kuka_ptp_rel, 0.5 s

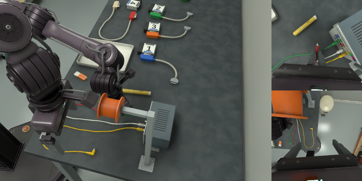R joints 132 29 -126 89 -77 35 143, 531 -194 288, 0 0 -100, 0 -100 0, 110. L joints 64 -11 -36 30 -72 -77 -36, 635 5 65, 19 19 -96, 70 -71 0, 10. Torso joints 779. Camera 728 -430 787, -6 58 -81, 100 9 -1

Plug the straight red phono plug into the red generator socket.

L: PTP_REL {A1 -1.08, A2 4.13, A3 -8.12, A4 8.41, A5 -0.64, A6 8.56, A7 -14.05}
L: GRIP(0.0)
